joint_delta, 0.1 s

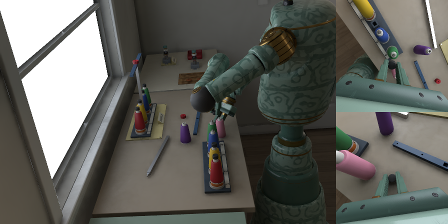R joints 29 29 -76 102 35 -50 -150, 357 6 17, 34 54 -77, 85 -53 1, 21. L joints 61 38 -81 132 111 -138 26, 308 158 181, 8 17 -98, 91 -42 0, 21. Torso joints 437. Base. Camera -159 1555 936, 40 -80 -45, -91 -39 -11

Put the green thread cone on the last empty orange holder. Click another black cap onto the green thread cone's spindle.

R500499500500500499500492 L488518515499489506472491 B500500500
